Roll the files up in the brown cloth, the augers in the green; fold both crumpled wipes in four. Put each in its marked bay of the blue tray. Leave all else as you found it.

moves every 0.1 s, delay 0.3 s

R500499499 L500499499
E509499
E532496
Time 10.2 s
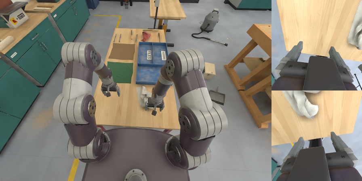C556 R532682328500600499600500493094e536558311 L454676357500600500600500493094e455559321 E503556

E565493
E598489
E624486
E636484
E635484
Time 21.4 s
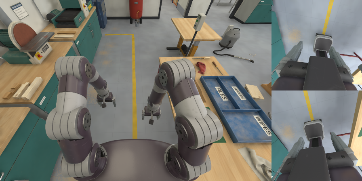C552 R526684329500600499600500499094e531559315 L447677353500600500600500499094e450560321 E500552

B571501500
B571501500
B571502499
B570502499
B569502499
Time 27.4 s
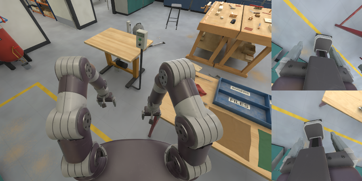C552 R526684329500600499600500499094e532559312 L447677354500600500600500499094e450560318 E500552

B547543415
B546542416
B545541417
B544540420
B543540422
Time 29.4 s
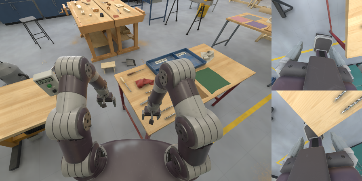C552 R526684329500600499600500499094e531559311 L447677353500600500600500499094e450560317 E500552

B507507487
B504504492
hold
hold
hold
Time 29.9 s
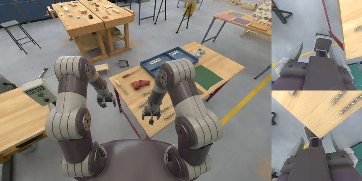C552 R526684329500600499600500499094e531559311 L447677353500600500600500499094e450560317 E500552

B500504494
B499512481
B499522465
B498531450
B498537440
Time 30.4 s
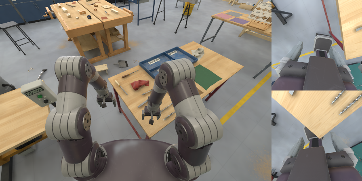C552 R526684329500600499600500499094e530559312 L447677353499600500600501499094e449560318 E500552

B498541434
B499541433
B499539437
B498534445
B498526457
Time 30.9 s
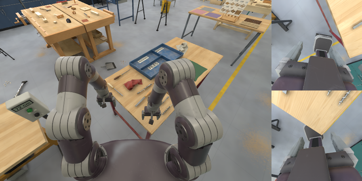C552 R526684329500600499600500499094e531559312 L447677353500600500600500499094e450560318 E500552

B499516473
hold
hold
hold
hold
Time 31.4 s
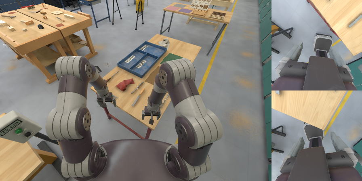C552 R527684329501600499600499499094e533559312 L448677353500600500600500499094e451560318 E500552

hold
hold
hold
hold
hold
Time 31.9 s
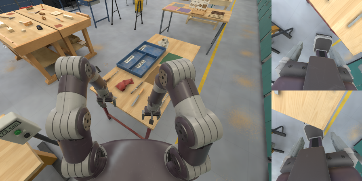C552 R526684329500600499600500499094e531559312 L447677353500600500600500499094e450560318 E500552

B501502499
B505508495
B510516489
B516524483
B521531478
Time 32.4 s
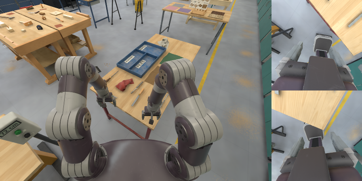C552 R526684329500600499600500499094e531559312 L447677353500600500600500499094e449560318 E500552

B525538474
B528543470
B532548466
B535552463
B537555462
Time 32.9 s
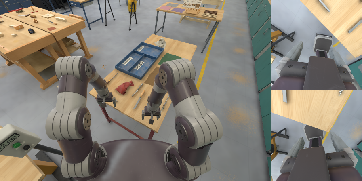C552 R526684329500600499600500499094e531560312 L447677354499600500600501499094e449560318 E500552

B538556461
B539557460
B539557460
B538556460
B536553462
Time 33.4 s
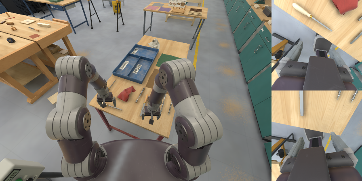C552 R526684329500600499600500499094e531559312 L447677354500600500600500499094e450560318 E500552

B533549466
B530544469
B526539472
B522533477
B517526482
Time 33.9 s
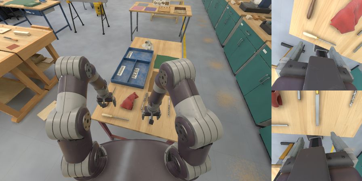C552 R526684329500600499600500499094e532559311 L448678353500600500600500499094e451560317 E500552

B512519487
B506511493
hold
hold
hold
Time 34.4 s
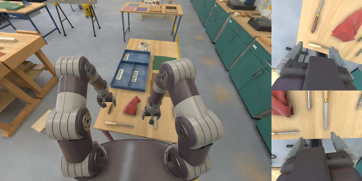C552 R527684328500600499600500499094e532559311 L448678353500600500600500499094e451560317 E500552

hold
hold
hold
hold
hold
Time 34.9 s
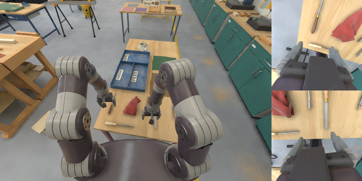C552 R526684329500600499600500499094e531559312 L447677353500600500600500499094e449560318 E500552

L502501497500504500460
L503503495500508500460
L503506493500513500464
L504508491500517500500
L505508490500519500500
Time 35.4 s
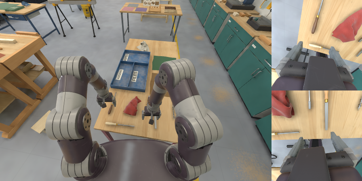C552 R526684329500600499600500499094e531559312 L447678353500600500600500497086e450560318 E500552

L505508490500519500500
L505508490500518500500
L505508490500518500500
L505508490501519500500
L505508490501519500500
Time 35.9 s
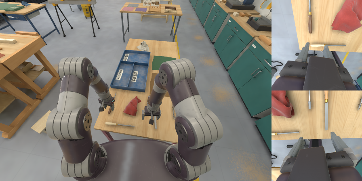C552 R526684329500600499600500499094e531559312 L450682349500600500594500467050e451562319 E500552

L505508490500518500500
L505508490500518500500
L504508490500518500500
L504508490500518500500
L505508491500519500500
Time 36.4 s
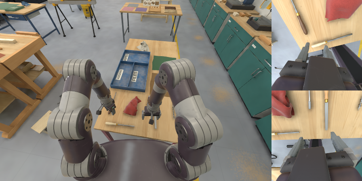C552 R526684329500600499600500499094e531559312 L452687344500600500577500436050e453564320 E500552

L505508491500519500500
L505508490500518500500
L505508490500518500500
L505508490500518500500
L505508490500518500500
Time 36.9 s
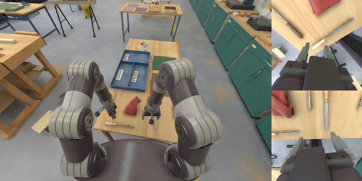C552 R526684329500600499600500499094e531559312 L455692339500600500550500413050e455567321 E500552

L504508490500519500500
L504509490500519500500
L505509490500518500500
L505508491500517500500
L504506492500514500500
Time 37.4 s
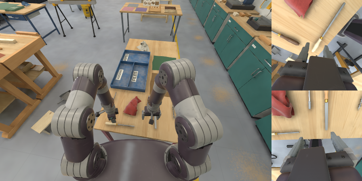C552 R526684329500600499600500499094e531559312 L457697334500600500517500401050e457571322 E500552

L503504494501510500500
L501502497501506500500
L500500498
hold
hold
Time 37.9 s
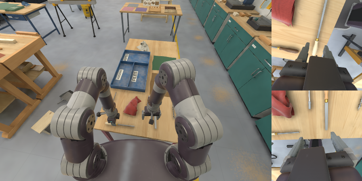C552 R526684329500600499600500499094e531559312 L459701331500600500488500401050e459575321 E500552

hold
hold
hold
L500498498
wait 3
L500505499
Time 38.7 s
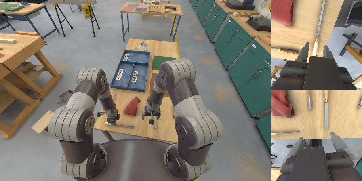C552 R526684329500600499600500499094e531559312 L459701330500600500486500401050e459575320 E500552

L500510499
L500516499
L500520499
L500522499
L500522499
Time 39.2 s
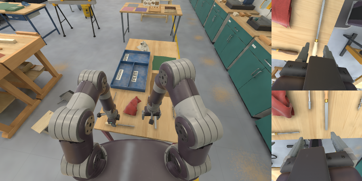C552 R526684329500600499600500499094e531559312 L459703330500600500486500401050e459577320 E500552

L500518499
L500512499
L500505499
hold
L500499499
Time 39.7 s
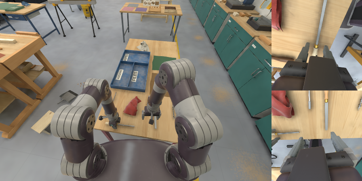C552 R526684329500600499600500499094e531559312 L459716330500600500487500401050e459588320 E500552

hold
hold
L500499499500500500460
L500499499500500500460
L500499499500500500460
L500500499500500500481
